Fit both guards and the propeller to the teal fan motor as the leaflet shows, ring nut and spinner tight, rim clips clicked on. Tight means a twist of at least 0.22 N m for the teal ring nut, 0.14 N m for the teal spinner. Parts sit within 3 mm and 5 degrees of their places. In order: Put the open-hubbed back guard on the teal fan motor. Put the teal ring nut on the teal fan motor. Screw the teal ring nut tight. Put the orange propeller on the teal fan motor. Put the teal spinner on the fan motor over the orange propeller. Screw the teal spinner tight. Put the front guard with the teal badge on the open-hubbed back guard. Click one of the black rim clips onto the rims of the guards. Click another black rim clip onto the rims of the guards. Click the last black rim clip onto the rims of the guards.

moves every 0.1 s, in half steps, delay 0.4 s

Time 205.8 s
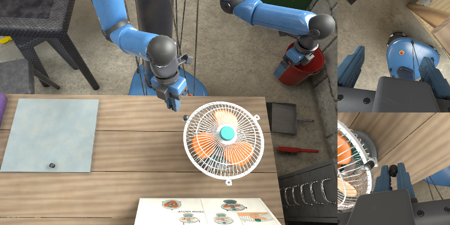C567 R508686334518595475420529552014e456674402 L617708383500600500417500444094e562674436

R612486493513520491500
R609496487516520497500
R607506481516518505500
R603512475519516511500
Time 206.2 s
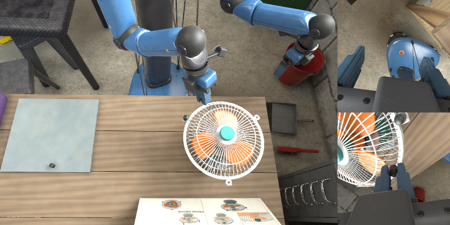C567 R532680336527593476434536566014e466673394 L617708383500600500417500444094e562674436

R592516470521514519500
R582520469522512525500
R566520474517510523500
R549518479513506521500
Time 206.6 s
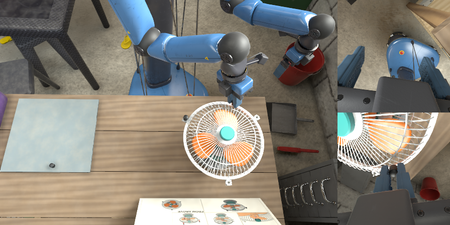C567 R556680333522596484444526579014e484667383 L617708383500600500417500444094e562674436

R527512486509502513500
R510502493
hold
hold
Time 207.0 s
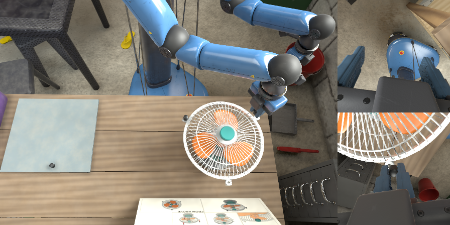C567 R573685327504600497449504586014e505652371 L617708383500600500417500444094e562674436

hold
hold
R500508502
R500514504
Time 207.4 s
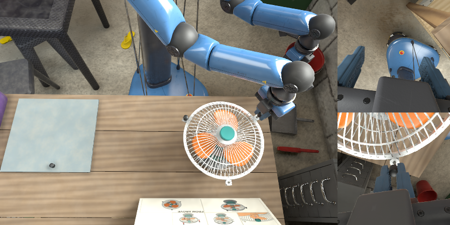C567 R575686326500600500449500586014e510646368 L617708383500600500417500444094e562674436

R500514502
R500512500
R500512500
R500516500
